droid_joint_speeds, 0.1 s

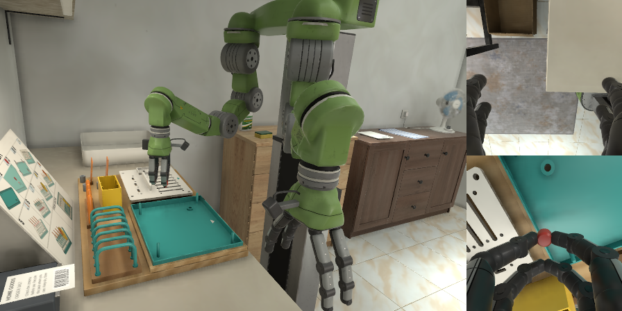R joints -24 -23 69 69 115 153 73, 424 -45 897, 1 -1 -100, 39 92 0, 11, tips 18 -13 146, 18 14 146, -18 5 145, -18 -5 145. L joints 55 -7 83 38 63 -151 98, 339 560 963, 0 0 -100, 0 -100 0, 126, tips 18 74 147, 18 -74 147, -18 -74 147, -18 74 147. Torso joints 712. Base. Camera 653 882 1274, -45 -85 -28, -89 45 7

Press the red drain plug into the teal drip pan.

[-0.51, -0.34, -0.25, 0.56, 0.08, -0.10, 0.30, 1.00, 0.000, 0.000, 0.000, 0.000, 0.000, 0.000, 0.000, 0.000, 0.000, 0.000, 0.000, 0.000, 0.00, 0.00, 0.00, 0.00, 0.00, 0.00, 0.00, 0.00, 0.000, 0.000, 0.000, 0.000, 0.000, 0.000, 0.000, 0.000, 0.000, 0.000, 0.000, 0.000, 0.000, 0.000, 0.000, 0.00]
